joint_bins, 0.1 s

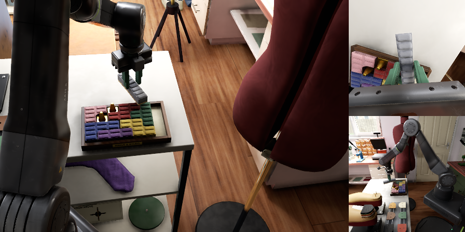R joints -31 46 80 0 54 -42, 554 219 93, 0 0 -100, 96 -30 0, 31. Torso joints 452. Base. Camera -17 -338 798, 57 38 -73, 62 -78 7

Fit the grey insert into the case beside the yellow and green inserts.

136 125 134 127 126 135 71 128 128 128 128
